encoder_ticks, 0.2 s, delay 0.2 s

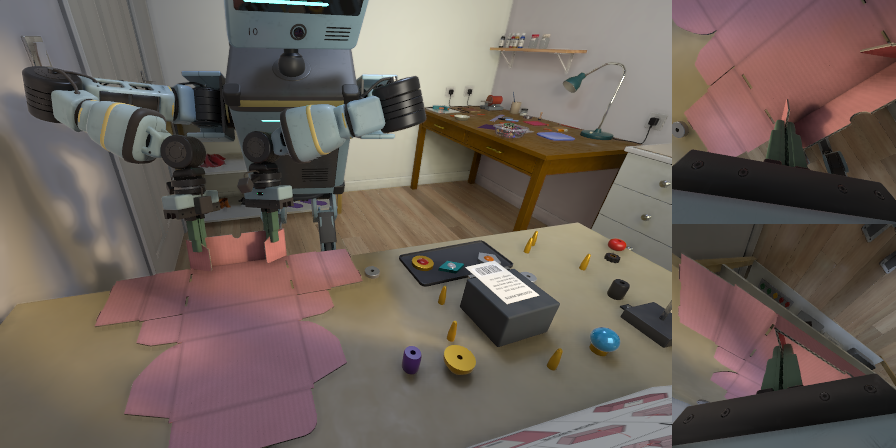R joints 143 54 -122 134 -110 65 26, 446 -220 68, 31 5 -95, -81 54 -23, 2. L joints 134 0 -107 108 -99 78 -108, 419 -58 68, 30 4 -95, -58 -78 -22, 2. Torso joints 331. Base. Camera 1083 19 476, -86 10 -49, 10 99 2
3676,2663,664,3568,802,2787,2339,2,3578,2044,836,3275,917,2940,815,2,331,0,0,2048

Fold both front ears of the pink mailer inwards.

3638,2702,707,3535,815,2806,2640,12,3555,2095,849,3299,897,2960,1164,12,334,0,0,2048
